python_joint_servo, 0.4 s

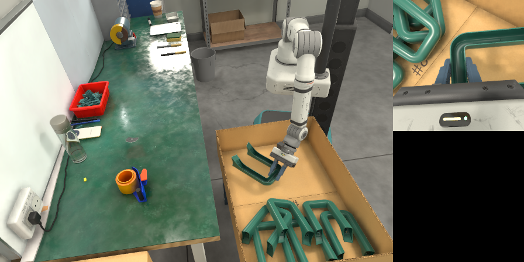R joints -97 69 102 -137 36 -9, 80 612 87, 34 59 -73, 87 -49 0, 28. Torso joints 366. Camera 92 1468 1143, 27 -69 -67, -96 -27 -11
arm.servo_j([-1.685, 1.204, 1.780, -2.387, 0.632, -0.163])
arm.gripper.move(0.028)
torso.move(0.366)

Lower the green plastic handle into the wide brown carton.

arm.servo_j([-1.686, 1.309, 1.701, -2.410, 0.652, -0.134])
arm.gripper.move(0.023)
